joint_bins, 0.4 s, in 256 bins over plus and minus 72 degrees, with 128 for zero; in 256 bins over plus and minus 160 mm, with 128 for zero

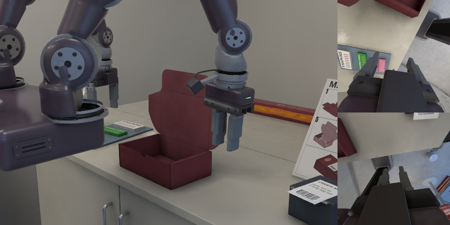R joints 38 25 1 129 7 28 -44, 309 -375 200, 1 8 -100, 0 -100 -8, 30. L joints 7 24 20 114 3 23 -90, 389 214 162, 0 -1 -100, -99 -16 0, 80. Torso joints 885. Base. Camera -355 -952 486, 64 73 -25, 75 -66 -1

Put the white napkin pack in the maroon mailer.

131 130 128 126 129 129 123 82 125 126 128 130 126 127 133 216 128 150 192 128
